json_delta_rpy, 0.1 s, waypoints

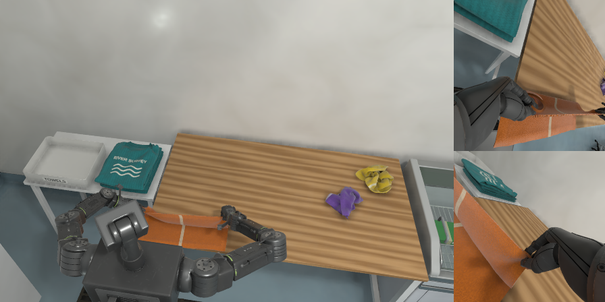R 576 -209 111, 18 18 -97, 90 36 23, 0, tips 13 33 105, 19 44 106, 2 37 105, -10 38 102, -23 73 92. L 563 185 107, -23 -96 -18, -62 0 78, 0, tips 10 -36 104, 18 -40 105, 6 -44 106, -11 -38 102, -24 -40 92. Base. Camera -454 -319 1651, 69 7 -72, 14 -99 3

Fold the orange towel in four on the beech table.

{"right": {"position": {"x": 18.1, "y": -1.8, "z": 14.4}, "rotation": {"roll": -2.4, "pitch": 5.1, "yaw": -0.2}, "thumb": {"thumb_x": 4.2, "thumb_y": 31.8, "thumb_z": -18.0}, "index": {"index_x": -4.0, "index_y": -20.8, "index_z": -9.6}, "middle": {"middle_x": 2.4, "middle_y": -7.3, "middle_z": -4.4}, "ring": {"ring_x": 0.0, "ring_y": 0.1, "ring_z": 0.1}, "little": {"little_x": 0.2, "little_y": -0.5, "little_z": 0.3}}, "left": {"position": {"x": 17.3, "y": 1.6, "z": 11.1}, "rotation": {"roll": 1.0, "pitch": -4.6, "yaw": -1.1}, "thumb": {"thumb_x": 7.0, "thumb_y": -30.9, "thumb_z": -18.6}, "index": {"index_x": -2.6, "index_y": 16.5, "index_z": -9.2}, "middle": {"middle_x": -1.5, "middle_y": 10.8, "middle_z": -6.5}, "ring": {"ring_x": 0.0, "ring_y": -0.8, "ring_z": 0.0}, "little": {"little_x": 0.1, "little_y": -0.7, "little_z": 0.0}}, "base": {"forward": 0.1, "left": -0.4, "turn_left": 0.0}}
